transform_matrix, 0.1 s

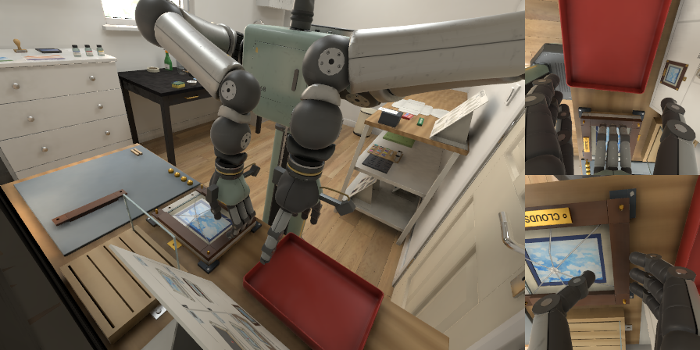R 454 115 70, 0 -1 -100, -1 100 -1, 45, tips 0 -32 145, 23 30 147, 0 30 147, -23 30 146. L 444 274 141, 0 -1 -100, 100 0 0, 126, tips 0 76 145, 23 -74 146, 0 -74 147, -23 -70 150. Base. Camera 763 404 498, -69 -46 -56, -60 79 11
right matrix: -1.000 -0.007 -0.005 0.454 -0.007 1.000 -0.015 0.115 0.005 -0.015 -1.000 0.070; gripper: 0.045; thumb: 0.000 -0.032 0.145; index: 0.023 0.030 0.147; middle: 0.000 0.030 0.147; ring: -0.023 0.030 0.146
left matrix: -0.004 1.000 0.003 0.444 1.000 0.004 -0.007 0.274 -0.007 0.003 -1.000 0.141; gripper: 0.126; thumb: 0.000 0.076 0.145; index: 0.023 -0.074 0.146; middle: 0.000 -0.074 0.147; ring: -0.023 -0.070 0.150
base: 0.000 0.000 0.000

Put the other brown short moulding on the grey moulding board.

right matrix: -1.000 -0.006 0.003 0.453 -0.006 1.000 -0.008 0.128 -0.003 -0.008 -1.000 0.061; thumb: 0.000 -0.033 0.145; index: 0.023 0.030 0.146
left matrix: -0.004 1.000 0.002 0.444 1.000 0.004 -0.006 0.273 -0.006 0.002 -1.000 0.141; middle: 0.000 -0.073 0.147; ring: -0.023 -0.076 0.146
